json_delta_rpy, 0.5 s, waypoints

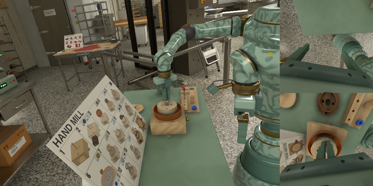R 522 -82 140, 0 0 -100, -95 -32 0, 7. L 334 331 219, 0 0 -100, -39 -92 0, 108. Base. Camera 582 825 598, 8 -91 -41, -99 -2 -14

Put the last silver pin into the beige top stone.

{"right": {"position": {"x": 0.1, "y": -0.8, "z": 5.2}, "grip": 0.18}, "left": {"position": {"x": 0.1, "y": 0.0, "z": -0.1}}, "base": {"forward": -0.1, "left": 0.2, "turn_left": 0.0}}
